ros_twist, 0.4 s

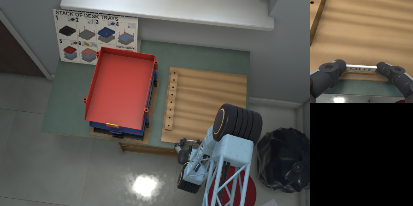R 635 50 41, 75 2 -66, 8 -99 7, 47, tips 0 -36 176, 30 124 157, 0 34 178, -30 125 157. Camera 283 157 1522, 33 7 -94, 21 -98 0

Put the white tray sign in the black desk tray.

twist: {linear: {x: 0.000, y: 0.000, z: 0.000}, angular: {x: 0.00, y: 0.00, z: 0.00}}
gripper: {position: 0.030}
thumb: {thumb_x: 0.000, thumb_y: 0.033, thumb_z: -0.008}
index: {index_x: 0.000, index_y: -0.028, index_z: 0.021}
middle: {middle_x: 0.000, middle_y: -0.045, middle_z: -0.012}
ring: {ring_x: 0.000, ring_y: -0.030, ring_z: 0.023}
